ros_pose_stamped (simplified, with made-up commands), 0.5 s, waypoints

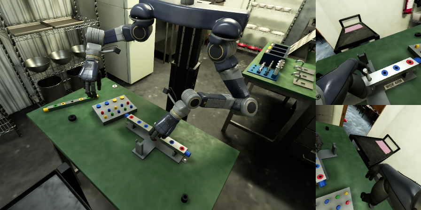R 441 -224 1057, 0 0 -100, 94 35 0, 44, tips 15 17 124, 24 76 126, 7 76 125, -10 40 66, -21 39 60. L 397 66 909, -7 -38 -92, -99 15 1, 27, tips 15 -25 124, 23 -67 125, 6 -67 125, -10 -43 56, -22 -42 51. Base. Camera 881 301 1527, -69 -33 -64, -48 88 6
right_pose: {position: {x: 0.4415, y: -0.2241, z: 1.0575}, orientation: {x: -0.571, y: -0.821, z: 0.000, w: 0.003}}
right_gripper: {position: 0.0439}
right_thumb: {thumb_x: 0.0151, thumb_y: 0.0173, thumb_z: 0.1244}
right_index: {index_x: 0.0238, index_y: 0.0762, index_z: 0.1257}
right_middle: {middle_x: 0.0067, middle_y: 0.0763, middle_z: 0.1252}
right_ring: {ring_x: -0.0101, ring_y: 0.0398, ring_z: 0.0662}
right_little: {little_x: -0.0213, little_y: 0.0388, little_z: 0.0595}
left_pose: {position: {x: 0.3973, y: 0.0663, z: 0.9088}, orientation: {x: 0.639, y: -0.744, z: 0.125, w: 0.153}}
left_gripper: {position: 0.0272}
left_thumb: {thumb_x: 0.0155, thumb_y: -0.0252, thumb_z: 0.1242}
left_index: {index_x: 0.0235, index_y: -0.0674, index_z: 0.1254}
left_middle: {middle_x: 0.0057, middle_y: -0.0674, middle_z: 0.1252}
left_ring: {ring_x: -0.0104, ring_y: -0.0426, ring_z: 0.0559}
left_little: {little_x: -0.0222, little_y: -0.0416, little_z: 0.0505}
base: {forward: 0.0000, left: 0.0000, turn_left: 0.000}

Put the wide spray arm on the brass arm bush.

right_pose: {position: {x: 0.4412, y: -0.2241, z: 1.0575}, orientation: {x: -0.571, y: -0.821, z: 0.000, w: 0.003}}
right_gripper: {position: 0.0438}
right_thumb: {thumb_x: 0.0157, thumb_y: 0.0166, thumb_z: 0.1244}
right_middle: {middle_x: 0.0066, middle_y: 0.0763, middle_z: 0.1251}
right_ring: {ring_x: -0.0102, ring_y: 0.0399, ring_z: 0.0664}
right_little: {little_x: -0.0210, little_y: 0.0388, little_z: 0.0595}
left_pose: {position: {x: 0.3970, y: 0.0665, z: 0.9002}, orientation: {x: 0.639, y: -0.744, z: 0.125, w: 0.152}}
left_gripper: {position: 0.0126}
left_thumb: {thumb_x: 0.0187, thumb_y: -0.0524, thumb_z: 0.1151}
left_index: {index_x: 0.0216, index_y: -0.0514, index_z: 0.1205}
left_middle: {middle_x: 0.0058, middle_y: -0.0542, middle_z: 0.1202}
left_ring: {ring_x: -0.0106, ring_y: -0.0428, ring_z: 0.0558}
left_little: {little_x: -0.0219, little_y: -0.0416, little_z: 0.0504}
base: {forward: -0.0001, left: 0.0000, turn_left: 0.000}
